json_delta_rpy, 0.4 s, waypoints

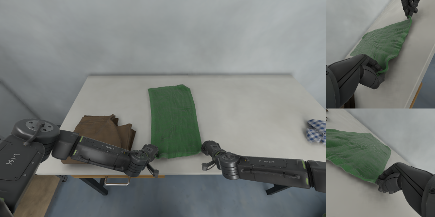R 444 -198 825, 17 12 -98, 98 6 17, 0, tips 19 45 101, 18 53 108, 4 33 99, -11 38 102, -23 40 92. L 420 46 814, 5 -2 -100, -92 40 -5, 0, tips 14 -40 99, 17 -52 104, 3 -53 104, -11 -52 102, -24 -54 92. Base. Head 0 49. Camera 131 -1 1501, 66 0 -75, 0 -100 0

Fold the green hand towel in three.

{"right": {"position": {"x": 0.1, "y": 0.0, "z": -0.1}, "thumb": {"thumb_x": -0.2, "thumb_y": 27.8, "thumb_z": -21.7}, "index": {"index_x": -2.8, "index_y": -33.1, "index_z": -15.9}, "middle": {"middle_x": -0.2, "middle_y": 0.1, "middle_z": 0.2}, "little": {"little_x": 0.1, "little_y": 0.0, "little_z": 0.0}}, "left": {"position": {"x": 4.3, "y": -1.2, "z": -0.6}, "grip": 0.00, "thumb": {"thumb_x": 0.5, "thumb_y": -4.1, "thumb_z": -0.9}, "index": {"index_x": 0.2, "index_y": 8.9, "index_z": -2.6}, "middle": {"middle_x": 0.5, "middle_y": 5.5, "middle_z": -1.0}, "ring": {"ring_x": 0.0, "ring_y": 4.3, "ring_z": 0.0}, "little": {"little_x": 0.4, "little_y": 4.4, "little_z": 0.0}}, "base": {"forward": -0.1, "left": 0.0, "turn_left": 0.0}}
